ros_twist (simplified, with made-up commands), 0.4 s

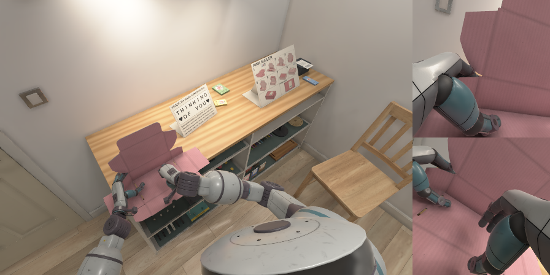R 683 -19 903, 23 0 -97, 97 2 23, 66, tips 21 15 153, 30 102 154, 6 101 155. L 806 113 878, 45 -73 -51, -87 -22 -44, 65, tips 35 -17 153, 30 -102 155, 6 -104 154. Base. Camera 137 139 1839, 54 -38 -75, -59 -81 -1

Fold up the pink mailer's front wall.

right_twist: {linear: {x: -0.148, y: 0.085, z: -0.003}, angular: {x: 0.03, y: -1.16, z: -0.01}}
right_gripper: {position: 0.067}
right_thumb: {thumb_x: 0.000, thumb_y: 0.000, thumb_z: 0.000}
right_index: {index_x: 0.000, index_y: 0.000, index_z: 0.000}
right_middle: {middle_x: 0.000, middle_y: 0.000, middle_z: 0.000}
left_twist: {linear: {x: 0.000, y: 0.000, z: 0.001}, angular: {x: 0.01, y: -0.01, z: 0.00}}
left_gripper: {position: 0.079}
left_thumb: {thumb_x: -0.015, thumb_y: 0.008, thumb_z: -0.004}
left_index: {index_x: 0.000, index_y: -0.004, index_z: -0.003}
left_middle: {middle_x: 0.000, middle_y: 0.000, middle_z: 0.000}
cmd_vel: {linear: {x: 0.000, y: 0.000}, angular: {z: 0.000}}
